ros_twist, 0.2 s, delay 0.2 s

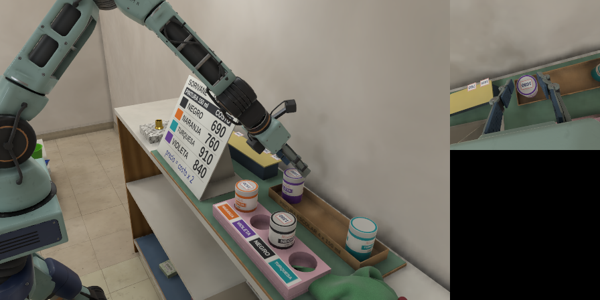R 659 -166 127, 65 -2 -76, -3 -100 0, 62. Base. Camera 69 -786 597, 46 76 -46, 86 -51 1

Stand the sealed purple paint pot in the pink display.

twist: {linear: {x: 0.000, y: 0.000, z: -0.025}, angular: {x: 0.00, y: 0.00, z: 0.00}}
gripper: {position: 0.066}
cmd_vel: {linear: {x: 0.000, y: 0.000}, angular: {z: 0.00}}
